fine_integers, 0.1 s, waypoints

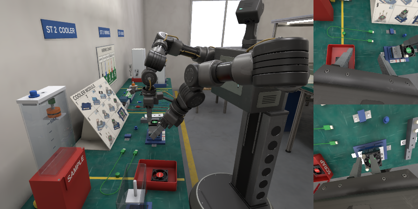R 551 -10 121, 1 -1 -100, -26 -96 0, 24. L 557 185 150, 54 -31 -79, -50 -87 0, 76. Base. Camera 701 826 506, -21 -91 -35, -97 22 -1
55133,-955,12068,31093,-4163,157,2425,55728,18467,15030,27235,-7311,9420,7576,0,0,0

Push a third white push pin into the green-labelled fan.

53656,-13922,11830,31137,-4041,155,2425,55743,18354,15032,27305,-7215,9398,7576,-59,1,6
